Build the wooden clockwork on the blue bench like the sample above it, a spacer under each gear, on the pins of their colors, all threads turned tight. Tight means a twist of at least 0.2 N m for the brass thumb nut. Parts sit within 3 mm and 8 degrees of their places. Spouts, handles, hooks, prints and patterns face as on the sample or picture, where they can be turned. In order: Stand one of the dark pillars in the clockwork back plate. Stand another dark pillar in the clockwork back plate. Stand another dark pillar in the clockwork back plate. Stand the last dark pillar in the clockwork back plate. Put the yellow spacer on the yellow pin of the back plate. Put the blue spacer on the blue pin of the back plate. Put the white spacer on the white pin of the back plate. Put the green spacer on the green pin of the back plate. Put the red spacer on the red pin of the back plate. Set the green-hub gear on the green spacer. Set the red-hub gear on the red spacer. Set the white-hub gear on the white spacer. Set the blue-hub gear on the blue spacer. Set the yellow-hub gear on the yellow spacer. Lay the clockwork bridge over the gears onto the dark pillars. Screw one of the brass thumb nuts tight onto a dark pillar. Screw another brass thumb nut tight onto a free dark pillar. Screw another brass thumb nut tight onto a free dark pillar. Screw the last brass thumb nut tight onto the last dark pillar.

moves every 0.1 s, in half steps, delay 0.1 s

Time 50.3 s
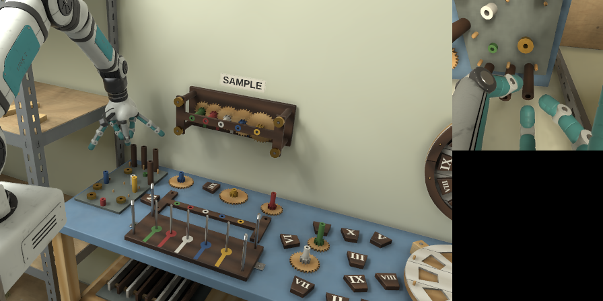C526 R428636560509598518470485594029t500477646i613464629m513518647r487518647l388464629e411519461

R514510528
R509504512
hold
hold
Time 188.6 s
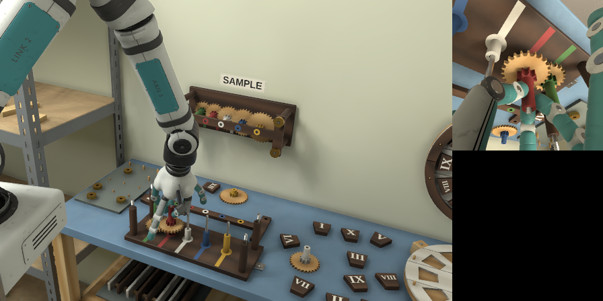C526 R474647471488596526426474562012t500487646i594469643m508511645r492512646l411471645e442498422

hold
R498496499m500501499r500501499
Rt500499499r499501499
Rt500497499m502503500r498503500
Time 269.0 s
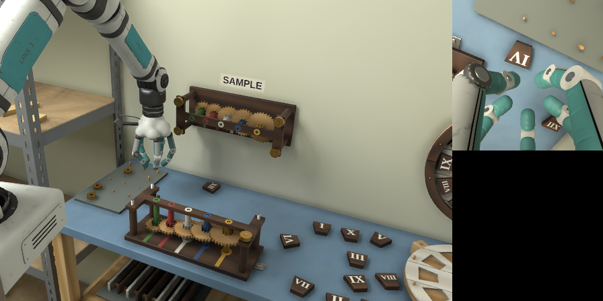C526 R454636522500600499577500564038t500473646i525492646m516522646r484522647l475491646e425508448

R437492580502464501500
R438494579502462501500
R443502572502462501500
R451510561502462501500
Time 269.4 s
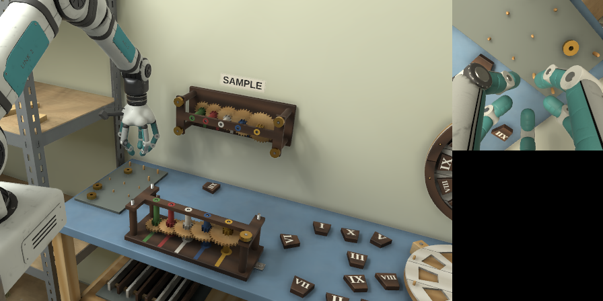C526 R439634540500600500556500583038t500473646i525492646m516522646r484522647l475491646e418516457

R462522547500462500500
R472532534500464500500
R480542523502464501500
R488550516503462500500
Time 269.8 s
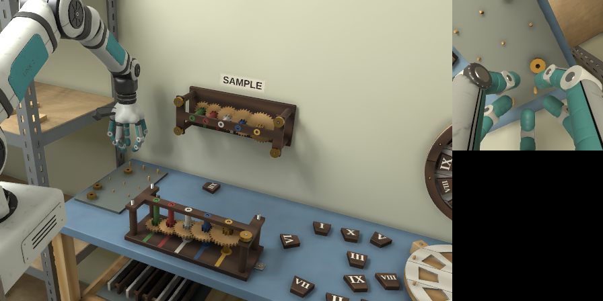C526 R430639552500600499530501596038t500473646i525492646m516522646r484522647l475491646e414527464

R494554508503462500500
R498556503502466501500
R501548498500472500500
R502536497500480500500
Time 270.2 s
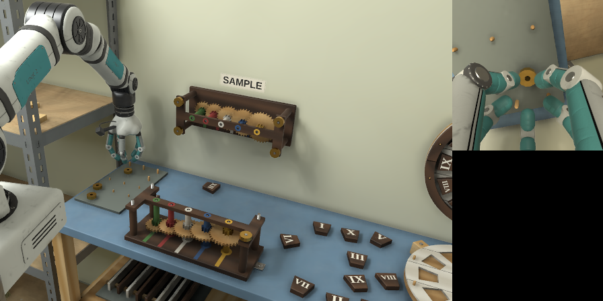C526 R428652555500600500502500600038t500473646i525492646m516522646r484522647l475491646e414535469

R501518498502488501500
hold
hold
hold
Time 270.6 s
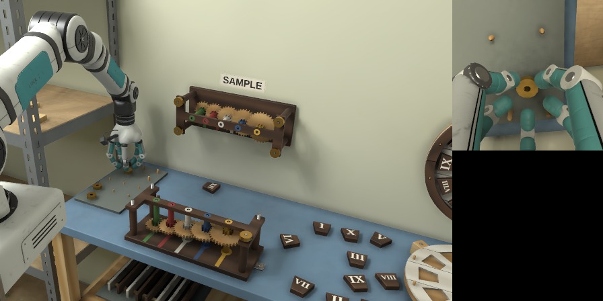C526 R428657555500600500491500600038t500473646i525492646m516522646r484522647l475491646e414539470

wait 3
R502498497
hold
hold
R501510498
R501520498
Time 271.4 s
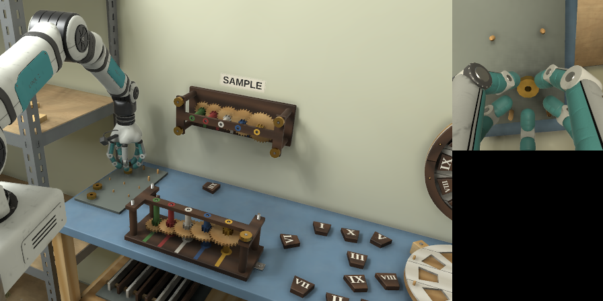C526 R428657554500600500491500600038t500473646i525492646m516522646r484522647l475491646e414539470

R501524498
R501520498t500501500i499501500m499499500r501498500l501501500
R501512498t500504500i496502500m497497500r503496500l504502500
Rr503496500
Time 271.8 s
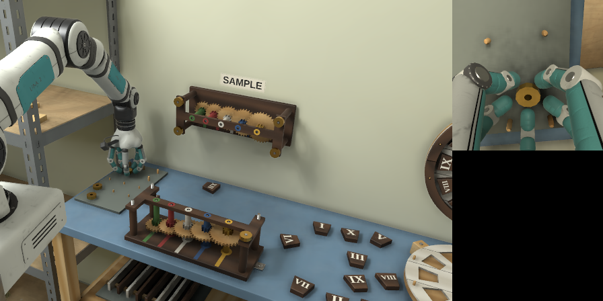C526 R428662555500600500491500600038t500473646i525492647m516521646r484522647l475491646e414542471

Rt500504501i495501500m497496500r503496500l505502500
Rt500504501i495501500m497496500r503496500l505501500
Rt500504500i495501500m497496500r503496500l505501500
Rt500506500i499500500m497496500r503495500l501500500
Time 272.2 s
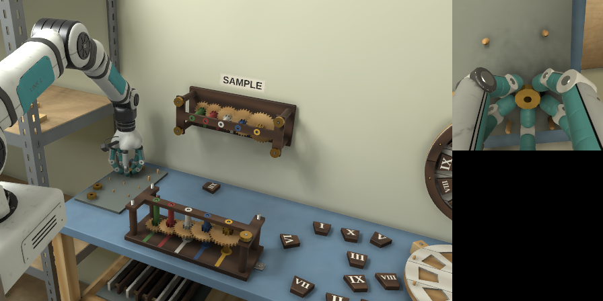C526 R428663555500600500491500600027t500478647i521493647m513517647r488517647l480493647e414543471

R501500498t500502499i497501499m499499499r501498499l502501499
R501498498t500508496i488504494m494491495r507490494l512504494
R500490497t500514491i479507487m488484488r512483487l521507487
R500478497t500518489i474509483m485479484r516478483l526508483
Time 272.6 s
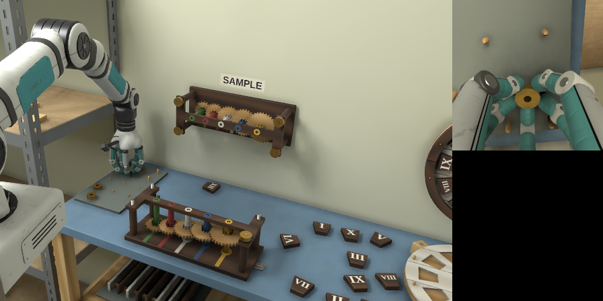C526 R428662555500600500491500600023t500480647i520494647m512516647r488516647l481494647e414543471

R501474498i474508483r516479483
R501476498i475507484l525506485
R502486497i475506484m485481485
Rr515480484
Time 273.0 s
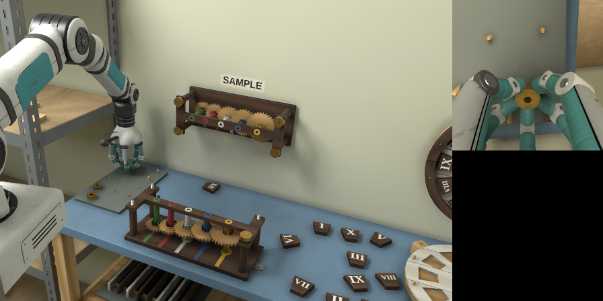C526 R428658555500600500491500600021t500481646i519495646m511515646r489515646l482495646e414540470

hold
hold
R500478487500492500500
R499456474500482500500
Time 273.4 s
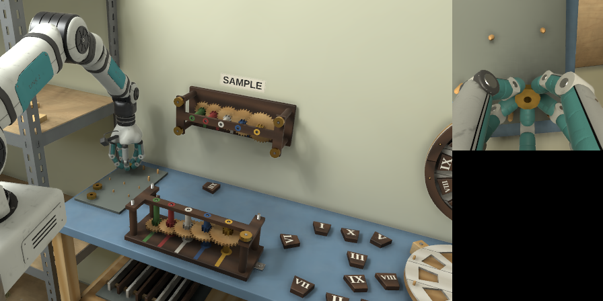C526 R428657554500600500491500600021t500481646i519495646m511515646r489515646l482495646e414539470

R508440463501472498500
R520440450500466500500
R539450442499464502500i474505484m484482484r516481484l525505484
R555464437500464500500
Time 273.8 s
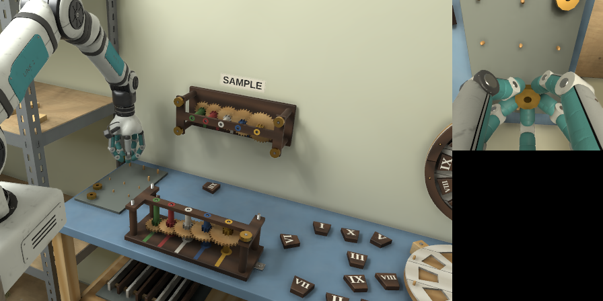C526 R431645546500600500469500595021t500481646i519495646m511515646r489515646l482495646e415526464

R569476432500464500500
R576484430498462499500
R580488428498462499500
R582488429500464500500
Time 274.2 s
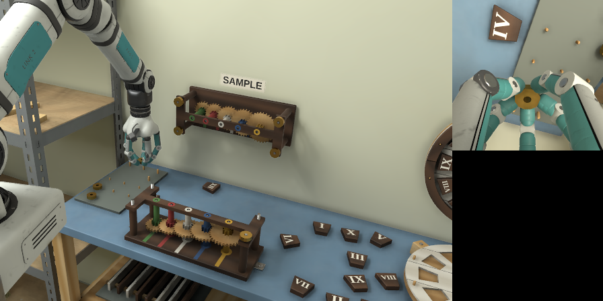C526 R446641531500600500443500582021t500481646i519494646m511514645r489514646l482495646e421515455

R580488430500464500500
R579488429498462499500
R579488429498462499500m484483486l525504484
R579488429500464500500
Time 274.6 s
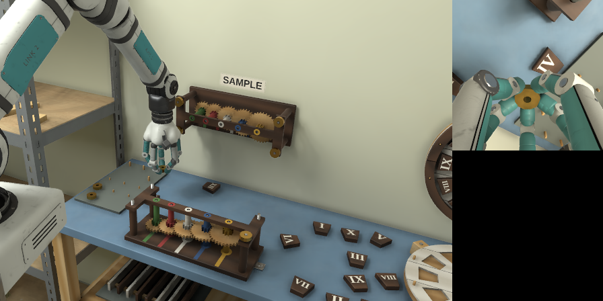C526 R464639515500600500422500563021t500481646i519494646m511514645r489514646l482495646e429509447

R580490428500464500500
R580488428498462499500
R579488429498462499500
R578488431498464499500
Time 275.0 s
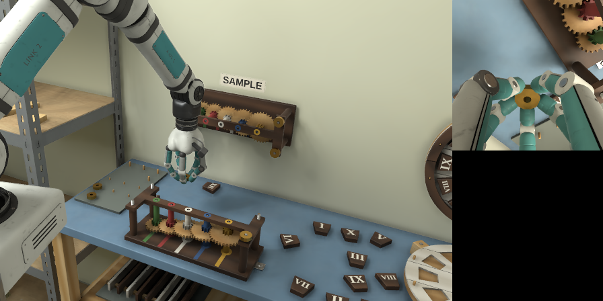C526 R482637500500600500408500538021t500481646i519494646m511514646r489514646l482494646e437506439

R579488429500464500500
R579488429500462500500
R579488429498462499500
R579488429498464499500
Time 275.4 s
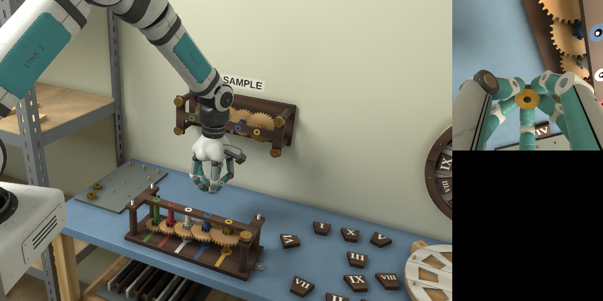C526 R500634484500600500401500510021t500481646i519494646m511514646r489514646l482494646e444505431

R576488430501464498500
R576490430501462498500
R575490431498464499500
R568492436498466499500i474504484r517482485l525504484
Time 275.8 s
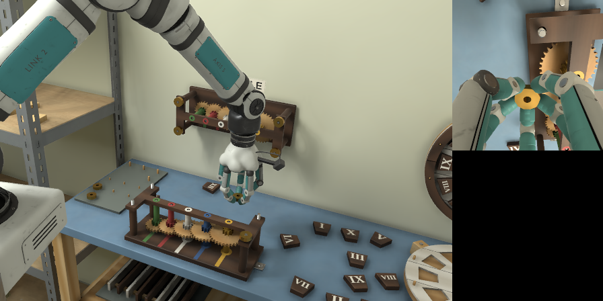C526 R518632469500600500402500482021t500481646i519494646m511514646r489514646l482494646e452505424

R553498453500474500500
R535504467500484500500
R516502482500492497500
hold
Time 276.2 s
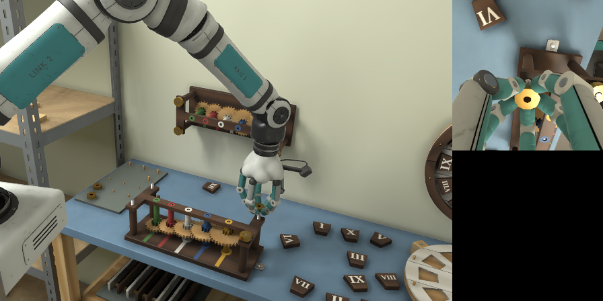C526 R529633460500600500406500466021t500481646i518494646m511514646r489514646l482494646e458508420

hold
R498496499500500500500
R498498499
hold
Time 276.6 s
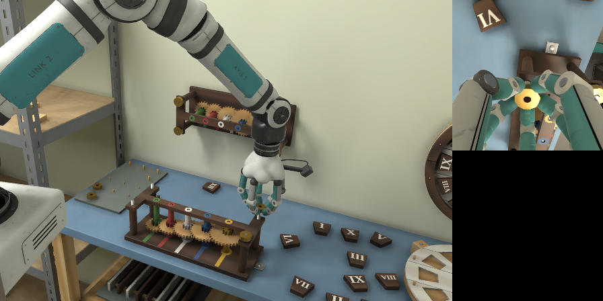C526 R529633460500600500406500465021t500481646i518494646m511514646r489514646l482494646e458508419

R496502499
R496506499l526503484
R497508500
R497508500
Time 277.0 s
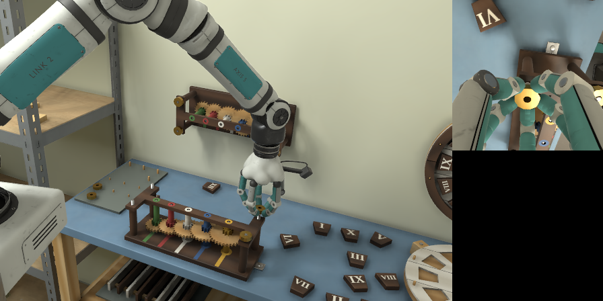C526 R529634460500600500406500465021t500481646i519494646m511514646r489514646l482494646e458509420

R497508498
R497508498
R498510499
R498508499
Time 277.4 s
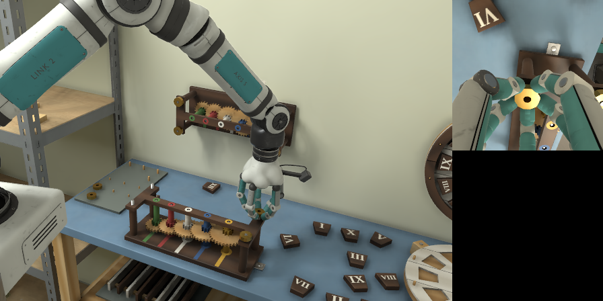C526 R529636460500600500406500465021t500481646i519494646m511514646r489514646l482494646e459510420

R498506499
R498502499
hold
hold
R498502499500544500500
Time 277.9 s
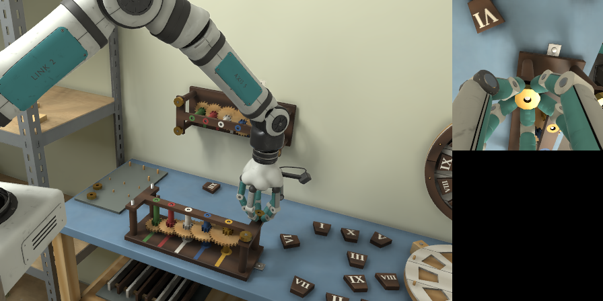C526 R529637460500600500406500465021t500481646i519494646m511515646r489514646l482494646e460511421

R498502499500588500500
R498502499500604500500
R498502499500606500500
R498502499500604500500
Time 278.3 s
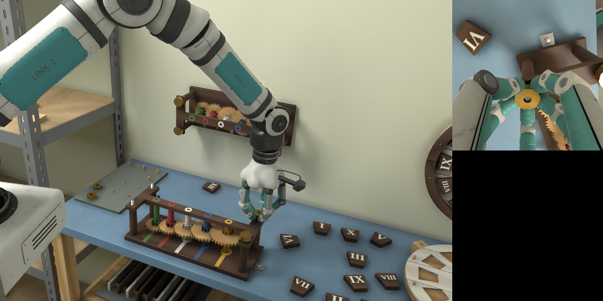C526 R529637460501600500401501517021t500481646i519494646m511514646r490514646l482494646e460511421

R498502499502604501500
R498502499502606501500
R497502498500606500500
R497502498500606500500
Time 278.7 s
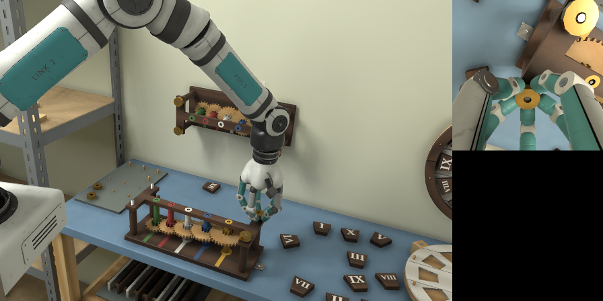C526 R529637460500600500443500582021t500481646i519494646m511514646r490514646l482494646e460511420

R497502498500606500500
R497502498500604503500
R497502498500604503500
R497502498500606500500
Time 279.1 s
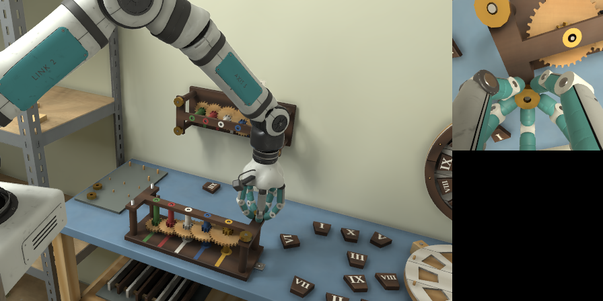C526 R529637460500600500519500598021t500481646i519494646m511514646r490514646l482494646e460511421

R496502499500606500500m484484486l526502483
R496502499500604500500
R496502499500604500500
R496502499500606500500
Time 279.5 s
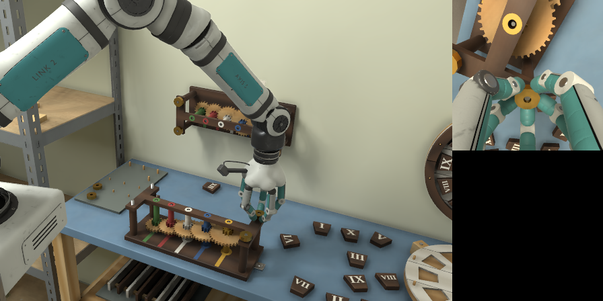C526 R529637460500600500583500555021t500481646i519494646m511514646r489514646l482494646e460511421

R496502499500606500500
R496502499500606500500
R496502499500606500500
R496500499500604500500
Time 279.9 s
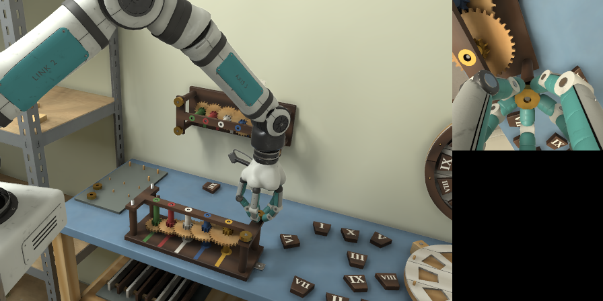C526 R529638460500600500598500479021t500481646i518494646m511515646r489514646l482494646e460511421

R496500499500604500500
R496502499500606500500
R497500500500606500500
R497500500500606500500
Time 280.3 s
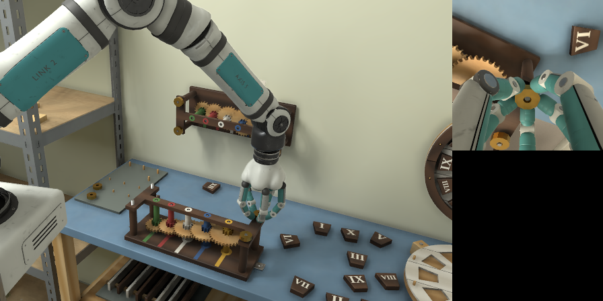C526 R529638460500600500553500415021t500481646i518494646m511515646r489514646l482494646e460511421

R497500500500606500500
R497500500500604500500
R497500500500604500500t500513493i479504489m488487491r513486490l520503489
R497500500498606499500t500505498i492501497m496495497r505495497l507501497
